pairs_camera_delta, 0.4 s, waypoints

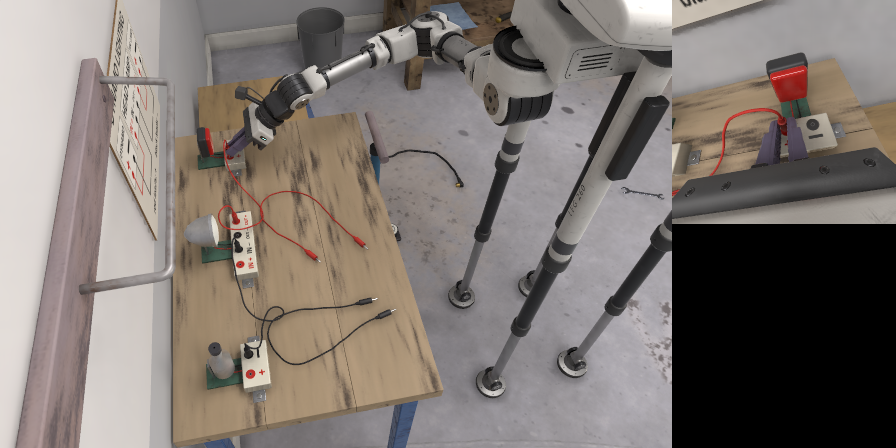R -258 -187 1343, -73 52 43, -19 -77 61, 11. Camera 992, -2 -61 -79

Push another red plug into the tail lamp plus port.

position x=+1 y=+10 z=+14 rotation rx=+0.5 ry=+0.7 rz=-0.7 grip=-11
